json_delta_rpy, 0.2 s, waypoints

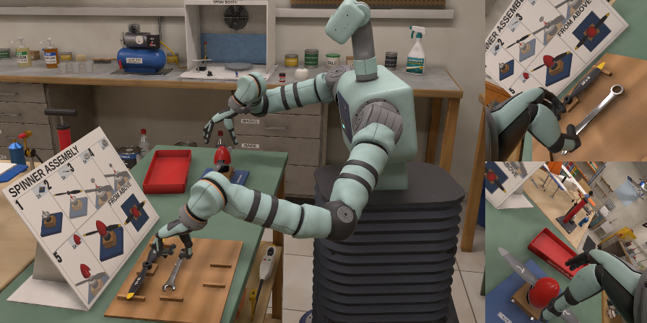R 498 -63 142, 0 0 -100, 98 -18 0, 80, tips 13 -7 104, 18 86 105, 3 86 105. L 585 480 48, 0 0 -100, -99 12 0, 14, tips 14 -21 90, 14 -59 91, 6 -36 62. Base. Camera 416 1499 683, 1 -93 -36, -100 -1 -1

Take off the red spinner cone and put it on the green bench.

{"right": {"position": {"x": 2.4, "y": -1.6, "z": -18.6}, "rotation": {"roll": 0.0, "pitch": 0.1, "yaw": 0.1}, "thumb": {"thumb_x": 0.1, "thumb_y": -0.3, "thumb_z": 0.2}, "index": {"index_x": -0.1, "index_y": 0.2, "index_z": 0.1}}, "left": {"position": {"x": 0.1, "y": -0.1, "z": -0.8}, "thumb": {"thumb_x": 0.0, "thumb_y": 0.1, "thumb_z": 0.0}, "index": {"index_x": -0.2, "index_y": -0.3, "index_z": 0.4}, "middle": {"middle_x": 0.0, "middle_y": 0.0, "middle_z": 0.1}}, "base": {"forward": 0.1, "left": 0.0, "turn_left": 0.0}}
